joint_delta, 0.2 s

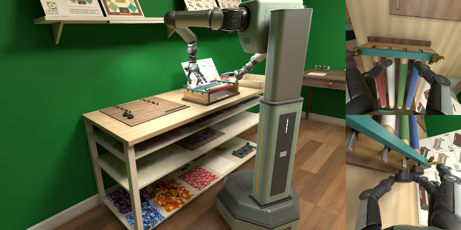R joints 61 33 -95 52 -26 44 74, 646 -123 79, 14 84 -52, 63 33 70, 34, tips 0 -27 144, 23 78 145, 0 25 146, -23 78 145. L joints 100 50 -123 109 -64 0 -9, 467 283 155, -3 -2 -100, 92 40 -4, 50, tips 0 35 145, 23 -102 129, 0 -33 147, -23 -102 129. Torso joints 851. Base. Camera -1069 953 503, 90 -29 -34, -32 -95 -5

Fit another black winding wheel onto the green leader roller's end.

R498503504510500491501485t500520493i500501500m500470488r500500500 L500500500500500500500499t500500500i500500500m500500500r500500500 B500500500
